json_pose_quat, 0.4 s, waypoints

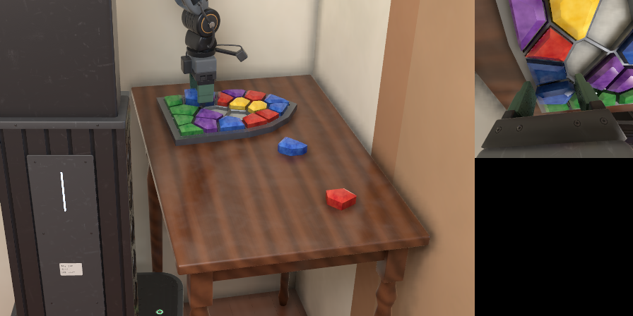R 242 -277 828, 0 -1 -100, -97 -24 0, 68. Base. Camera -1548 -253 1680, 86 -6 -50, -5 -100 3
{"arm": {"position": [0.242, -0.277, 0.828], "rotation": [0.004, 0.786, -0.618, 0.004], "gripper": 0.068}, "base": [0.000, 0.000, 0.000]}

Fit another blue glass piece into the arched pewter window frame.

{"arm": {"position": [0.242, -0.277, 0.820], "gripper": 0.060}}
